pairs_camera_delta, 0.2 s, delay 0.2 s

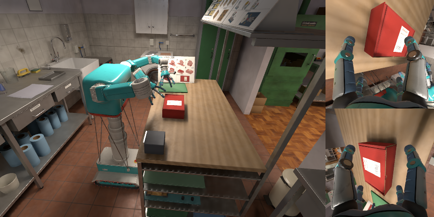R -32 -86 1162, 62 71 35, -47 -2 88, 126, tips 0 -73 123, 73 0 123, 0 72 123, -73 0 123. L 36 -201 1365, 15 98 -8, 81 -17 -56, 126, tips 0 73 123, 73 0 123, 0 -73 123, -73 0 123. Base. Camera 688, 3 -85 -52

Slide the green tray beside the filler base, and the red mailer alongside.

R: position x=+9 y=-2 z=+86 rotation rx=+0.0 ry=+0.9 rz=-1.4 thumb thumb_x=+0 thumb_y=+0 thumb_z=+0 index index_x=+0 index_y=+0 index_z=+0 middle middle_x=+0 middle_y=+0 middle_z=+0 ring ring_x=-1 ring_y=+0 ring_z=-1 | L: position x=-18 y=-52 z=+87 rotation rx=-1.0 ry=-7.3 rz=-4.1 thumb thumb_x=+0 thumb_y=-1 thumb_z=+0 index index_x=+0 index_y=+0 index_z=-1 middle middle_x=+0 middle_y=+0 middle_z=-1 ring ring_x=+0 ring_y=+0 ring_z=+0 | base forward=+0 left=+0 turn_left=+0.0
